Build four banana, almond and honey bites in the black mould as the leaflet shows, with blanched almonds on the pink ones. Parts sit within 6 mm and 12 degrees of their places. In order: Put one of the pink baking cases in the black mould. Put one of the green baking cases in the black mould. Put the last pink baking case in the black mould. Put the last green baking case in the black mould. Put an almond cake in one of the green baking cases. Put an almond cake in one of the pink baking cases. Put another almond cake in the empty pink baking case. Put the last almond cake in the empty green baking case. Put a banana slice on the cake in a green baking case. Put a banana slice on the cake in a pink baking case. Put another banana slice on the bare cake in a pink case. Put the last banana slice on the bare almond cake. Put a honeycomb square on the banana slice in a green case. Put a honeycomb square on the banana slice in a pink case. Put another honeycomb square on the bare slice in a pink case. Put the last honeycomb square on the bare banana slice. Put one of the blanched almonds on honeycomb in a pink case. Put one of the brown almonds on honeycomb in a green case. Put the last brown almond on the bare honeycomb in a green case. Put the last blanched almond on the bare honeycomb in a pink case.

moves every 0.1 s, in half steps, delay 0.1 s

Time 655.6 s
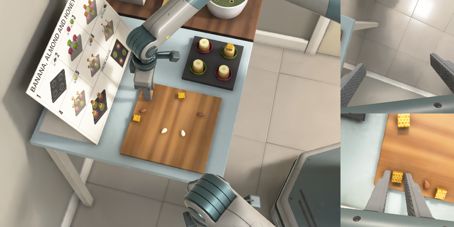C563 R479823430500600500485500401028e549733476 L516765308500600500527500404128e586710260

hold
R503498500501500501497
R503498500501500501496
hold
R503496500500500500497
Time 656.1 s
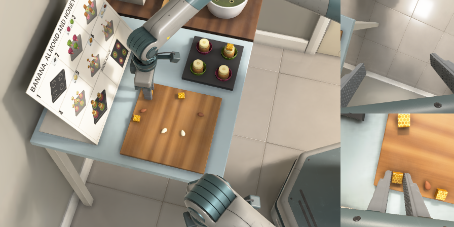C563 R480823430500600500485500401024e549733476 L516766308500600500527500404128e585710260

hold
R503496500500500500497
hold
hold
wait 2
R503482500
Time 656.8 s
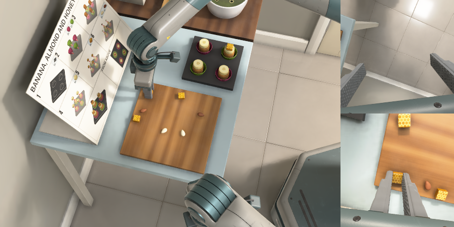C563 R480823430500600500485500401019e549733477 L516766308500600500527500404128e585710260

R509464505
R526444522500502500500
R550432544500504500500
R579432571500506500500
R601440592500508500500
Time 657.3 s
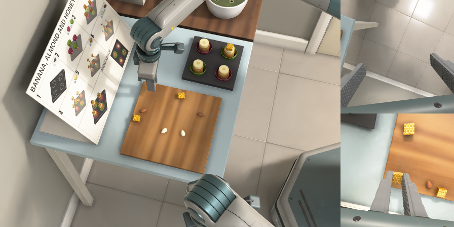C563 R484815435500600500484500401019e552730481 L516766308500600500527500404128e585710260

R615458605499508499500e596492617
R621476611499510499500e606502615
R624492611500510497500
R624502611500510497500
R618506605500508497500
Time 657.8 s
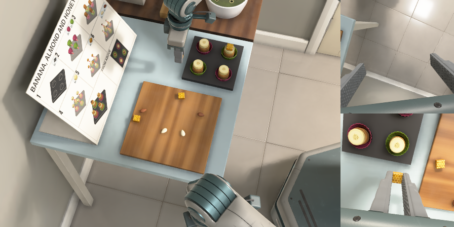C563 R506809456499600500478500402019e572728506 L516766308500600500527500404128e585711260

R606508597500508497500
R580508572
R554506548501504499500
hold
hold
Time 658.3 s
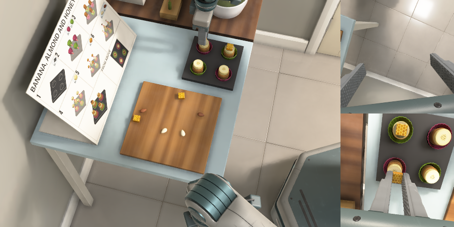C563 R523810472499600500474499404019e593735521 L516765308500600500527500404128e585711260

hold
hold
hold
R503504500
R503512500
R503518500
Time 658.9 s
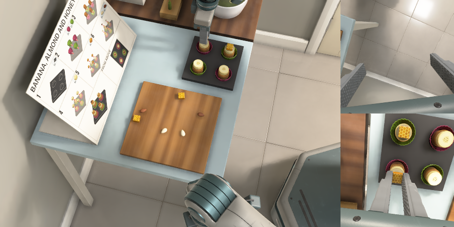C563 R524811473500600500473500404019e594736522 L516766308500600500527500404128e585711260

R503518500
R503512500
R503506500
hold
R503500497500500500509
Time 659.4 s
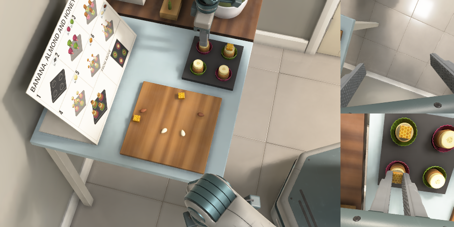C563 R524814473500600500473500404019e594736521 L516766308500600500527500404128e585711260

R503498497
hold
hold
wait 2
R503484500
R503472500
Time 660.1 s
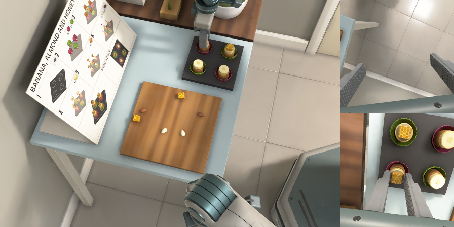C563 R524814473500600500473500404028e594736521 L516766308500600500527500404128e585711260

R501460499
R498456493
R491462472500494500500
R478474444500488500500e451470470
R463486405500480500500e419460449
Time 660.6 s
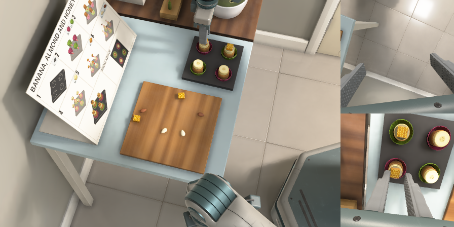C563 R523807471500600500475500403028e594735521 L516765308500600500527500404128e585711260

R448496374500476500500e391458426
R439510352500472500500e377462406
R438524344500470500500
R441536349500470500500
R446540362499472501500
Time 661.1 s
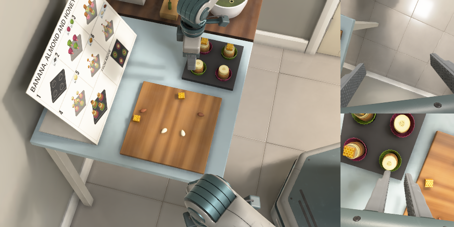C563 R512809445501600500492500400028e574728507 L516766308500600500527500404128e585711260

R460536397499478501500
R474528432
R488516466500492503500
R497506486
hold
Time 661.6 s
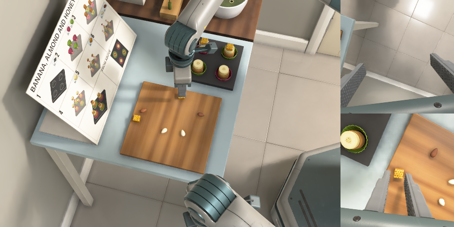C563 R505816428500600500505500400028e559728492 L516766308500600500527500404128e585711260

hold
hold
R501512499
R501524499500502500500
R501534499
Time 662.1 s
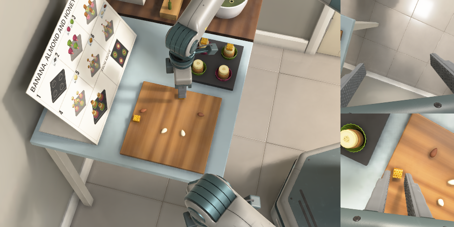C563 R505817428500600500505500400028e559728491 L516766308500600500527500404128e586711260

R501534499
R501528499
R501520499
hold
hold
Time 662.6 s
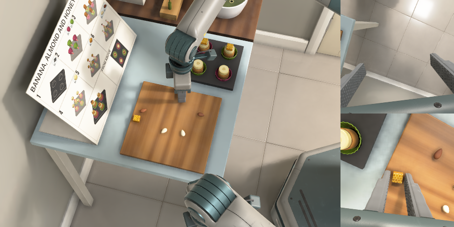C563 R505823428500600500505500400028e558731490 L516766308500600500527500404128e586711260

hold
R504498498500500500497
R504498498500500500496
hold
R501498499500500500497
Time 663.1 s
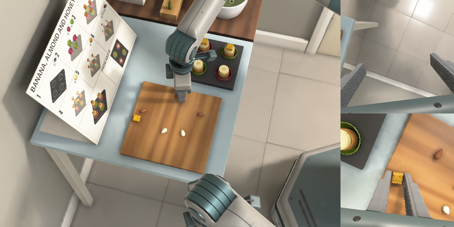C563 R505823427500600500505500400024e558731490 L516766308500600500527500404128e586711260

hold
R501498499500500500497
hold
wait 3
R504480501
R509462503500502500500
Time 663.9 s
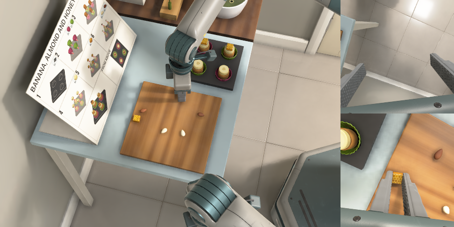C563 R505823427500600500505500400019e558731490 L516766308500600500527500404128e586711260

R526442513499506501500e519474521
R548434525500512500500
R576434541500520500500
R598442553500526500500
R610462562500528500500
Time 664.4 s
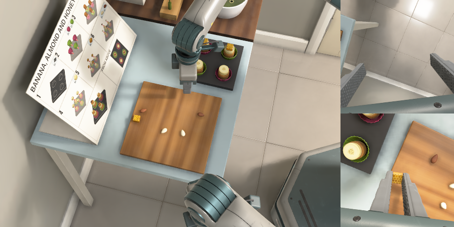C563 R511814431500600500499500400019e563727496 L516766308500600500527500404128e585711260

R615482564500530500500
R612498561500530497500
R602504555500528497500e581524565
R576504541500520497500e561518546
R552504527501512499500e539512528
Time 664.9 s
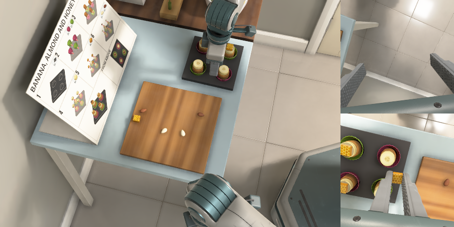C563 R532810444499600500479499402019e581731513 L516765308500600500527500404128e585711260

R526502513501506499500e514502508
Re504502504
hold
hold
hold
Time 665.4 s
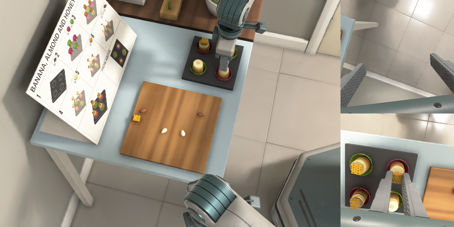C563 R539810447500600500473500404019e587732517 L516765308500600500527500404128e585710260

hold
R504506498
R504512498
R504518498
R503516497
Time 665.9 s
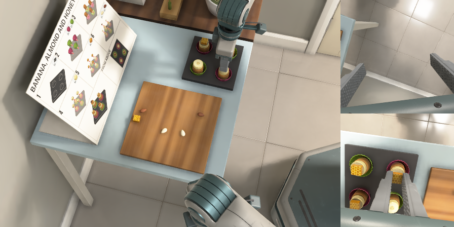C563 R539812447500600500473500404019e587732517 L516766308500600500527500404128e585710260

R503512497
R501506499
R501502499
R501500499500500500509
hold
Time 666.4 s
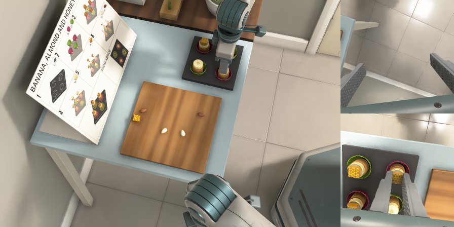C563 R539814447500600500473500404019e586733517 L516766308500600500527500404128e585710260

hold
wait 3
R503484500
R503472500
R501460499
R497458494500504500500
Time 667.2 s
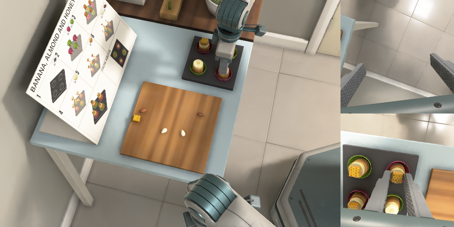C563 R539813447500600500473500404028e586733517 L516766308500600500527500404128e585710260

R477464484500516500500
R448472468500534500500e451474465
R412484448500556500500e417464436
R382490430500576500500e394458409
R360494418501588501500
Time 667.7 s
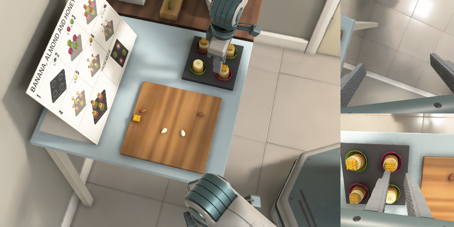C563 R530807442500600500454500411028e576727509 L516766308500600500527500404128e585711260

R351498413501596501500
R349498413501598501500
R347502412500598503500e395486363
R347512412500598503500
R350524412500596503500
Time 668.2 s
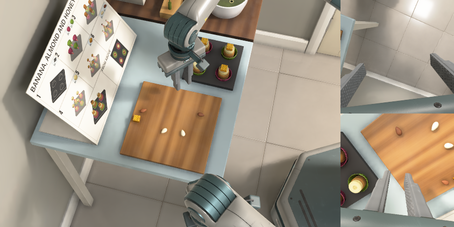C563 R502807427502600500412501452028e558723489 L516766308500600500527500404128e585711260

R357536416502592504500
R369542424502584504500
R403538442500564506500
R437528462500542506500
R470516483
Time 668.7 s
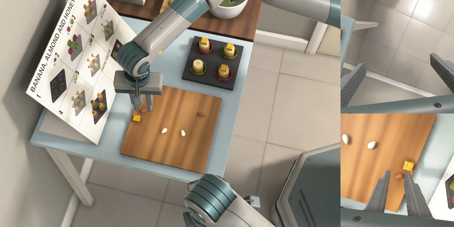C563 R475813410502600500401502512028e542728459 L516766308500600500527500404128e586711260

R489506495500508503500
R499502499
hold
hold
hold
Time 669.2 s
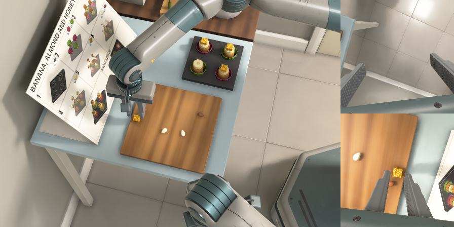C563 R470816408500600500402500521028e540730455 L516765308500600500527500404128e586711260

R503510500
R501522499
R501534499
R501536499
R503530500
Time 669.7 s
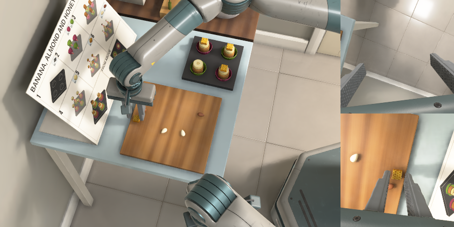C563 R470820408500600500402500521028e540732454 L516766308500600500527500404128e586711260

R504518498
R504508498
hold
hold
R501498499500500500497
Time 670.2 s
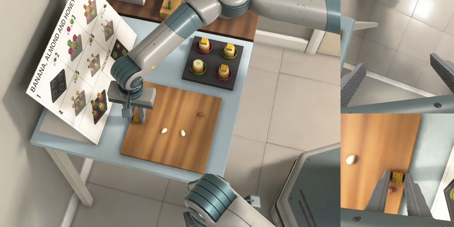C563 R470823408500600500402500521028e540734454 L516766308500600500527500404128e586711260

R501498499500500500496
hold
R503496500501500501497
R503496500
R503496500500500500497
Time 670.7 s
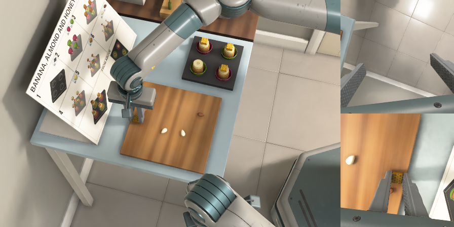C563 R470823408500600500402500521021e540734454 L516766308500600500527500404128e586711260

hold
hold
hold
hold
R503480500
R503464500
